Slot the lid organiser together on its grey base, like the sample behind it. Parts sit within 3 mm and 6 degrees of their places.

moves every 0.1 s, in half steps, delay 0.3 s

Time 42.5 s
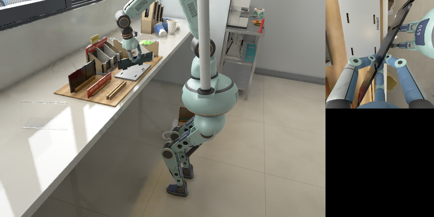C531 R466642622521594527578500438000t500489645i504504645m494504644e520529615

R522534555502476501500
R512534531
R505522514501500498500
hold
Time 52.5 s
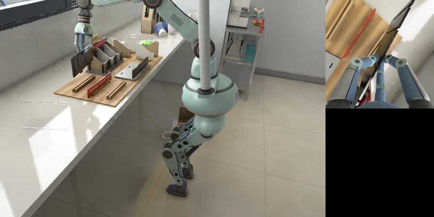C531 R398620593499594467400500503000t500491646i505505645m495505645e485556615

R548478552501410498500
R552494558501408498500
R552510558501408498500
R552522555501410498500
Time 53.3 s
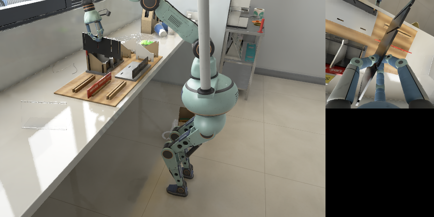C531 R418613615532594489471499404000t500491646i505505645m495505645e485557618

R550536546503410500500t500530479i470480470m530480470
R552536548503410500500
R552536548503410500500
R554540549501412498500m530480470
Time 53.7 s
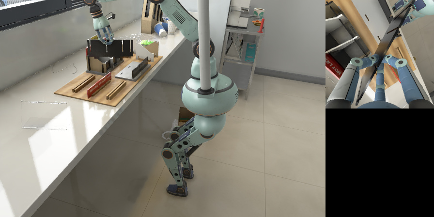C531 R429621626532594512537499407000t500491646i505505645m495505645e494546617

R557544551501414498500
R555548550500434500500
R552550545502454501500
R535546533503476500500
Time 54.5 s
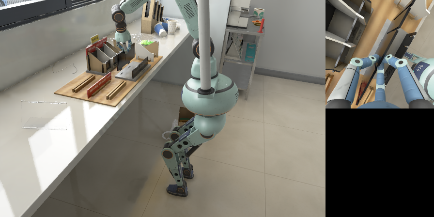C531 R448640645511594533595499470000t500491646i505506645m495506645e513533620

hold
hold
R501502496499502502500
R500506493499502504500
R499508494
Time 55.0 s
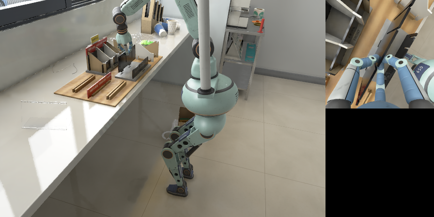C531 R449641645512594533595499470000t500491646i505506645m495506645e513533620

R500508497
R501508498
R500508500
R500508500
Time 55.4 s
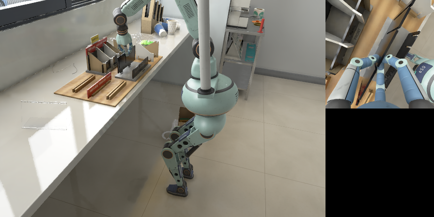C531 R449643644510594533595501469000t500491646i505506645m495506645e512533620

R500510500
R500512500
R500512500
R501512498
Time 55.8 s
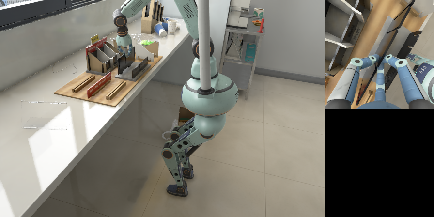C531 R449645644510594533595501469000t500491646i505506645m495506645e511534620

R501512498
R498508499
hold
R500506500
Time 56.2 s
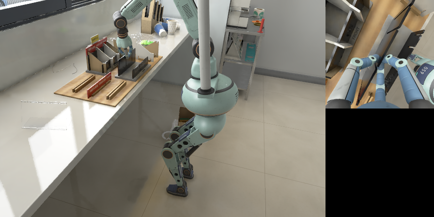C531 R449647644510594533595501469000t500491646i505506645m495506645e510535620

R500506500
Rt500527481i472481473m527481474
Rt500513493i486491490m514491490
R500504500t500499500i500500501m500500501
Rt500497500i502501500m498501500
Rt500496500i503502500m496502500
Rt500494500i506502500m494502500
Rt500494500i506502501m493502501
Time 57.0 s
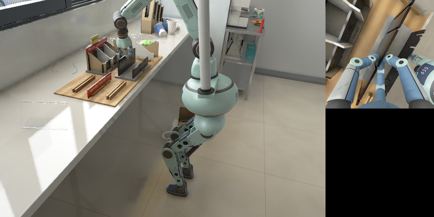C531 R449647644510594533595501469004t500488647i507507646m494507646e510535620

Rt500496500i506501501m494501501
hold
R500480497t500491500i510505500m490504501
R496456495
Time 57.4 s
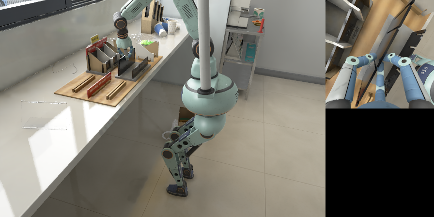C531 R449648644510594533595501469017t500482647i513509647m487509646e510535620

R494440505500506500500t500493500
R488434523500516500500
R484450543500540500500
R483478554500568500500
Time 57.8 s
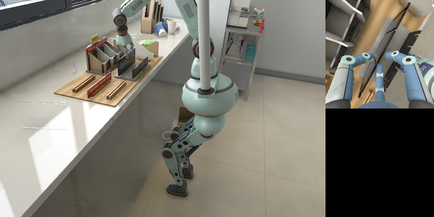C531 R448640644510594532595501468035t500474647i521513647m478512647e514533619

R483496554500584500500
R484500545498588499500
R488500541500590500500
R491502540500590500500
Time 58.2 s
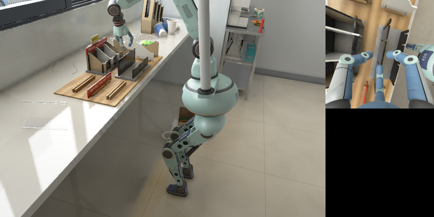C531 R445633654523594525571501430037t500474647i523514647m477513647e508537624

R492502539500586500500
R493500540500588500500
R493500540500588500500
R493500540500590500500
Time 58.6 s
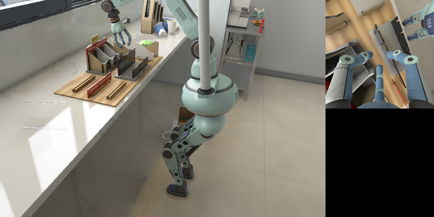C531 R443633662534594505512501401037t500473647i523514647m477513647e499545633

R495500538499588502500
R496500539499588502500
R497500538500588500500
R497502535500588500500
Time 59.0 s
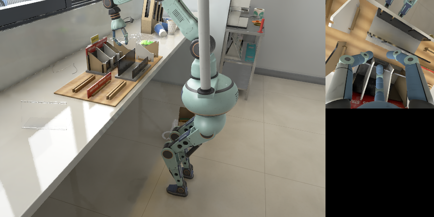C531 R441633670529594483448501415037t500473647i523514647m477513647e497550642

R496500536499590502500
R497498535499588502500
R498500533500588500500
R498500533500588500500
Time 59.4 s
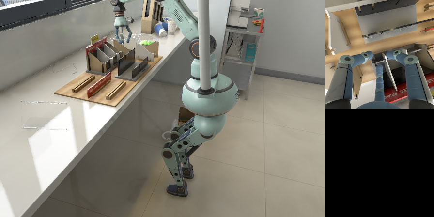C531 R440633677512594468406501466037t500473647i523514647m477513647e500551649

R497500532500588503500
R497500532500588503500
R497500532500590500500
R495500531500590500500
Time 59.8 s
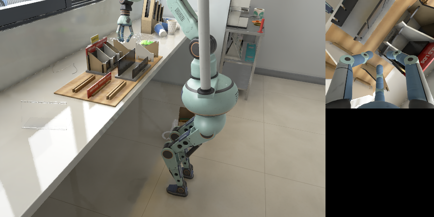C531 R438633684490594467405500530037t500473647i523514647m477513647e507547651

R493500530502588501500
R495500531502588501500
R495500531499588502500
R491500533499588502500
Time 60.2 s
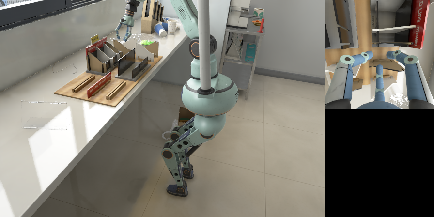C531 R437633692472594481445500583037t500473647i523514647m477513647e512541648

R489504539502582501500
R487504545502574501500
R488508548500554500500
R488514543500526500500
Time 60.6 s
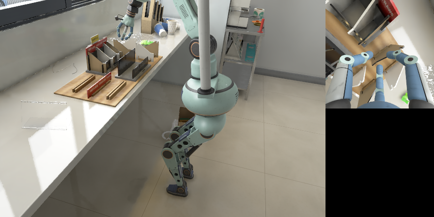C531 R435634700466594502505500600037t500473647i523514647m477513647e514539645

R494512528
R497504510502502501500
R500500500
R498500499500500500500
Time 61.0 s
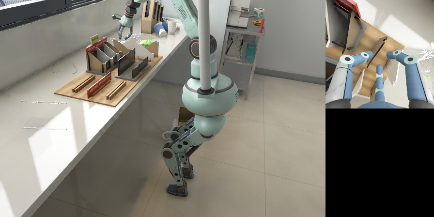C531 R433636709468594510531500595037t500473647i523514647m477513647e511542648

hold
R500502500t500503500i498498500m503498500
R500516497t500505500i496497500m506497500
R497536493498500499500t500505500
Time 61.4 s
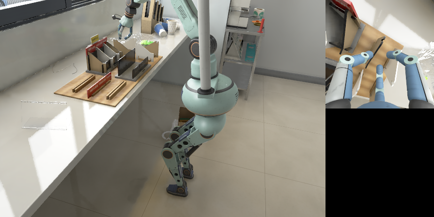C531 R432636709468594510531500595037t500473647i523514647m477513647e511542648

R496552492498498499500t500505500i496497500m506497499
R497560493t500505500i495498500m506497499
R500552497t500505500i495498500m505497500
R501538498t500505500i495498500m504497500
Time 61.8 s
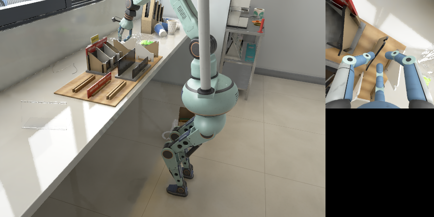C531 R432643708468594509530501595026t500479647i519511647m483510647e509544649

R500524500t500505500i495497500m504497500
Rt500505500i496497500m505497500
Rt500505500i495497500m505498500
Rt500501500i495497500m501500500
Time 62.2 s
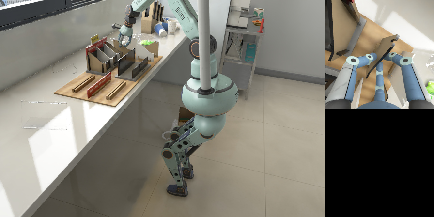C531 R432652707468594509530501595014t500485647i514508647m488507647e506547651

Ri495497499
Ri495496499
Rt500503499i495497499m503498499
Rt500515492i484490489m517489489
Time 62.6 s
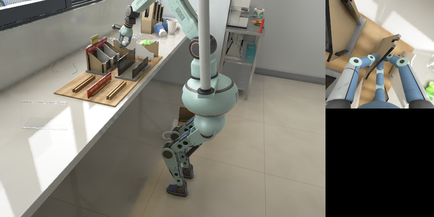C531 R432652707468594509530501595008t500487647i509506647m490506647e506547651

Rt500526484i473484476m529483476
Rt500531478i468480467m533480468
Rt500529480i469481469
Ri469481468
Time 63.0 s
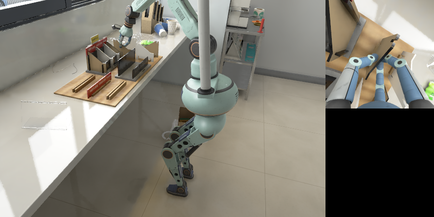C531 R432652707468594509530501595001t500489646i505504646m494504645e506547651

hold
R500480500
R502454501
R503424500
R504402498
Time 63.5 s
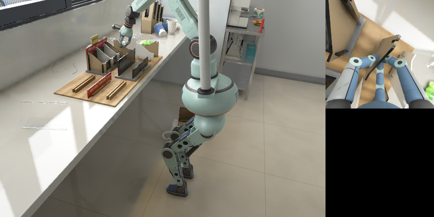C531 R432651707468594509530501595000t500490646i504504645m494504645e507547651

R511396491
R517398483
R531408468
R546422454
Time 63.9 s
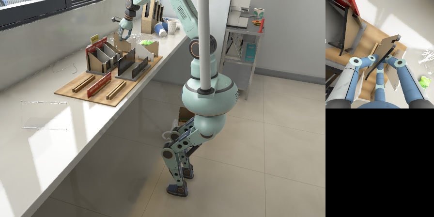C531 R433634707468594510530500595000t500490646i504504645m494504645e513540646

R561446440499498502500
R568470430
R571490426500500500500
R572504424500500500500
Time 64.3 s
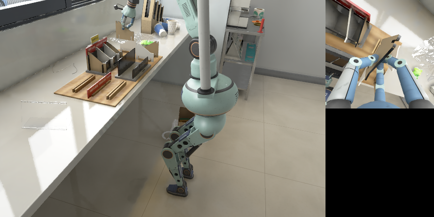C531 R441615699468594510530500595000t500490646i504504645m494504645e524531635

R570512427
R566516432
R554518446
R539520464
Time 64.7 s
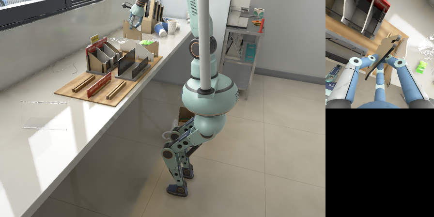C531 R456614683466594510530500596000t500490646i504504645m494504645e539524621

R520516482
R507506493
hold
hold
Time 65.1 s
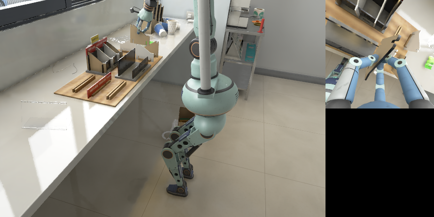C531 R467618673466594510530501595000t500490646i504504645m494504645e547522615

R498512496498498499500
R496526492
R496526495
R500518497
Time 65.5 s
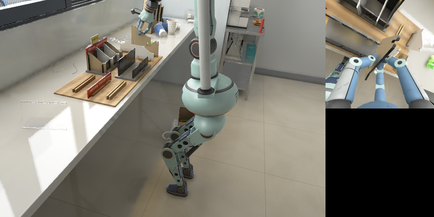C531 R467618672467594509529501596000t500490646i504504645m494504645e546522615

R500516500500500497500
R500518500497500493500
R499524502495500486500
R499532502495500484500
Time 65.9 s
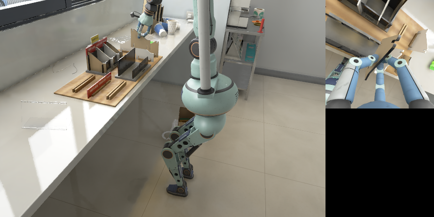C531 R467623671467594509529501596000t500490646i504504645m494504645e544522617

R497536500495500486500
R498534499497500490500i470481469
R500520500499500494500
R500510500
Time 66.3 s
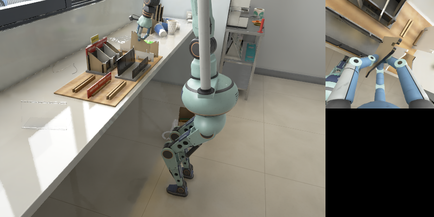C531 R467629671476597506529502596000t500490646i504504645m494504645e538524621

hold
hold
R507502497
R515504496
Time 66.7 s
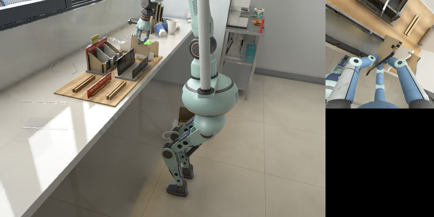C531 R467632671479598505529501596000t500490646i504504645m494504645e537524622

R515508496
R510512497
R500520500500500500500
R493528503502500501500
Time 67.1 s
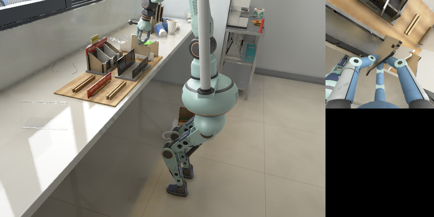C531 R469633671479598505529501596000t500490646i504504645m494504645e538524622

R490530503500500503500
R490528503
R495520504
hold
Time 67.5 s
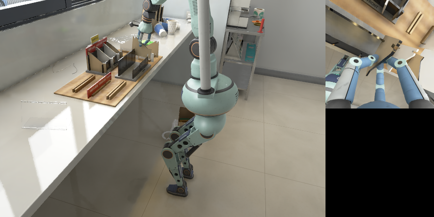C531 R468637671478597506529501596000t500490646i504504645m494504645e536525623

hold
hold
R497502500
R496506499501500498500
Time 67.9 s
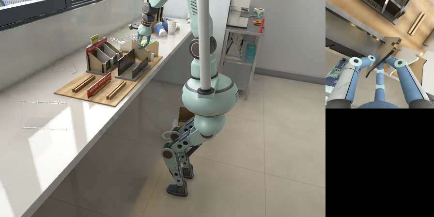C531 R467640671477597505529502596000t500490646i504504645m494504645e534525625

R496512499501502496500
R497514500
R499514502
R500512500500498503500
R500512500501498506500
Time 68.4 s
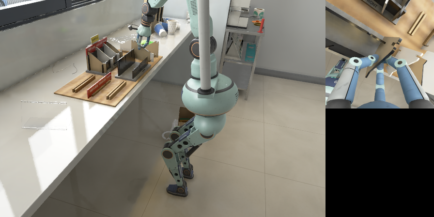C531 R467642671479598506530501596000t500490646i504504645m494504645e532526626

R500512500503500507500
R500514500503500507500
R498514499501500508500
R500514500503500507500
